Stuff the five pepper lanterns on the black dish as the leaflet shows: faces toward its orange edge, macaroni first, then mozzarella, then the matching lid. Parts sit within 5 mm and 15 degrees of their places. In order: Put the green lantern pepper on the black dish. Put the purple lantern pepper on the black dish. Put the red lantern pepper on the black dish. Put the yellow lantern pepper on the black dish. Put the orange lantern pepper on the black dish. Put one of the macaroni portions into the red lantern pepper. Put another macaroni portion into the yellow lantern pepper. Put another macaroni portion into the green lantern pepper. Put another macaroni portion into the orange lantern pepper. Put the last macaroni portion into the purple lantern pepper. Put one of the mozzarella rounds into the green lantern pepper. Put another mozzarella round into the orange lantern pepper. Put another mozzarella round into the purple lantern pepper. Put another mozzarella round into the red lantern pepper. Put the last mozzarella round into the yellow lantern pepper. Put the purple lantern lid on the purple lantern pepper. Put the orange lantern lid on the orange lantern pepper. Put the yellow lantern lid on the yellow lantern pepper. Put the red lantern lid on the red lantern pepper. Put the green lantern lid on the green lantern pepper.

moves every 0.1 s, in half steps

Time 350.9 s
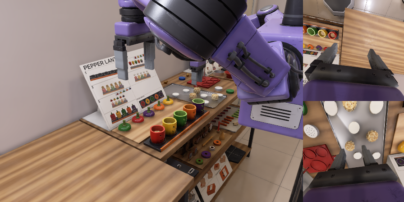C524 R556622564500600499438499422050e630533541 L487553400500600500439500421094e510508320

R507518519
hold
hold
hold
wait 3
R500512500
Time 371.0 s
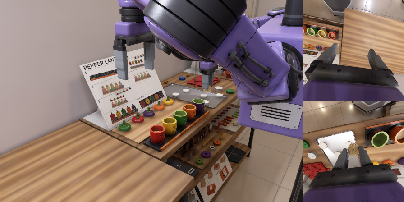C524 R561611520501600501438502421036e641535538 L487553400500600500439500421094e510508320

R418502389
R430502404
R446502425
R465500453
hold
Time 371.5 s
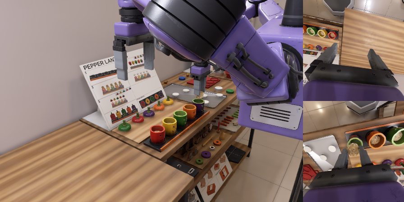C524 R549612504501600501438501421036e616518537 L486553400500600500439500421094e510509320

R494500491499500502500
hold
hold
hold
hold
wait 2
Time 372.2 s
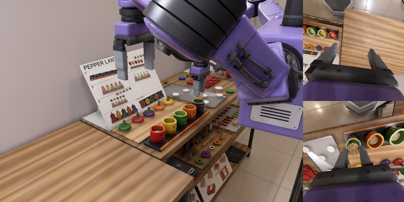C524 R548612504500600500438500421036e615518537 L486553400500600500439500421094e510509320

R500516500
R500532500
R500546500e481520507
R500548500
R500536500
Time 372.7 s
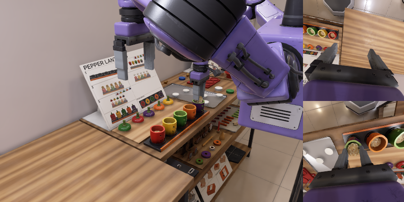C524 R548618504500600500438500421036e612520538 L486553400500600500439500421094e510509320

R500524500
R500512500
R500506500500500500514
R500502500
hold
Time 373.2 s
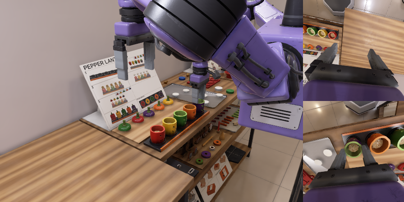C524 R548621504500600500438500421050e610521538 L486553400500600500439500421094e510509320

hold
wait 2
R505490513
R512480532
R524480568
R534486601e602538511
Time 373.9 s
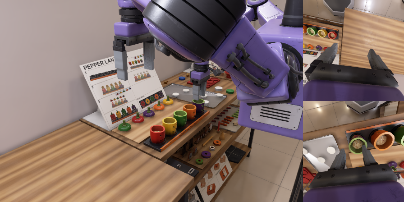C524 R550618509500600500438500421050e616522538 L486553400500600500439500421094e510509320

R545494629e614558508
R550500640e618570503
R552504646
R551510644
R548524638
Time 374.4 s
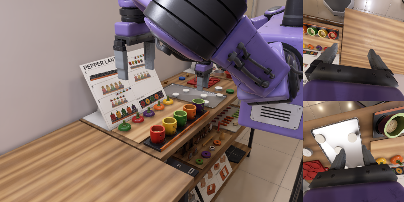C524 R559618537499600499438499421050e637534539 L487553400500600500439500421094e510509320

R545540627
R535556598
R523560564
R510546532
hold
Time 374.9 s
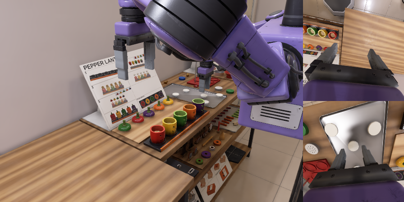C524 R565628552500600500438500421050e640539539 L487553400500600500439500421094e510509320

R501508504
hold
hold
hold
hold
hold
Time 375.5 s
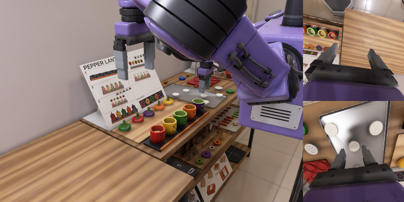C524 R565629552500600500438500421050e640538539 L487553400500600500439500421094e510509320

hold
R500514500
R500528498
R500538498
R500538498
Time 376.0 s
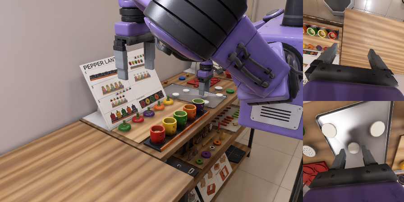C524 R565633552500600500438500421050e638538539 L487553400500600500439500421094e510509320

R500528500
R502518500
R502510500
R500504500
hold
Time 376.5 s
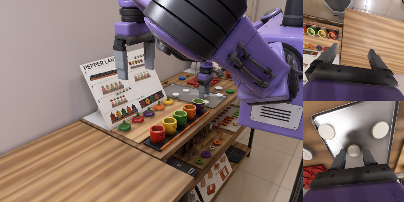C524 R565636552500600500438500421050e636537540 L487553400500600500439500421094e510509320

hold
hold
R500500500500500500484
hold
hold
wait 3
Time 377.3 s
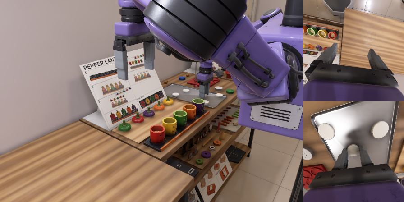C524 R565636552500600500438500421037e635537540 L487553400500600500439500421094e510509320

R500478500
R500452498
R496416493e548518488
R493394481
R477400450
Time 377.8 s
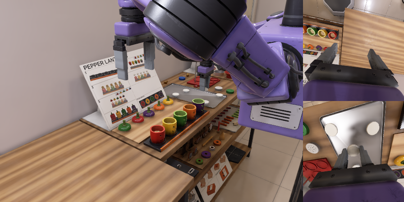C524 R564624551499600500438500421037e641539538 L487553400500600500439500421094e510509320

R459422420
R443456391
R433480375e414426512
R430494365e394424506
R430500363e385434501
